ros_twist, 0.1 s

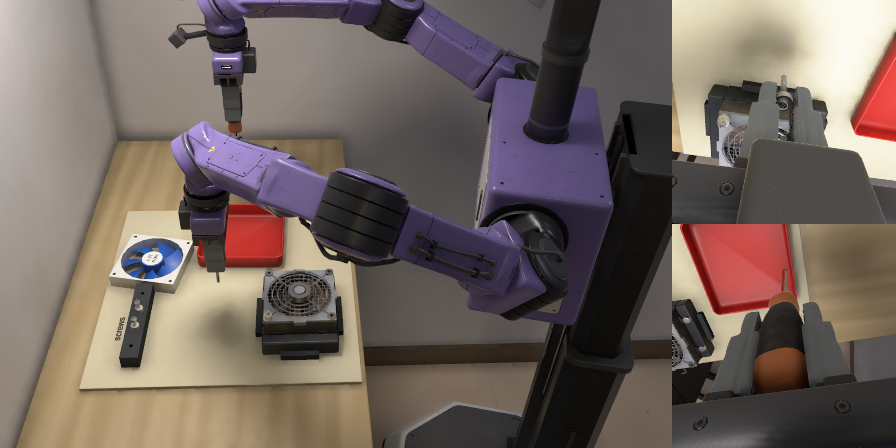R 586 -95 265, -1 1 -100, 24 -97 -1, 30. L 538 175 144, -1 0 -100, 25 -97 0, 13. Camera 187 992 948, 14 -76 -64, -98 -20 2

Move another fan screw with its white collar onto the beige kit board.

right_twist: {linear: {x: 0.000, y: 0.000, z: 0.000}, angular: {x: 0.00, y: 0.00, z: 0.00}}
right_gripper: {position: 0.020}
left_twist: {linear: {x: 0.162, y: 0.158, z: -0.024}, angular: {x: 0.00, y: 0.00, z: 0.00}}
left_gripper: {position: 0.009}
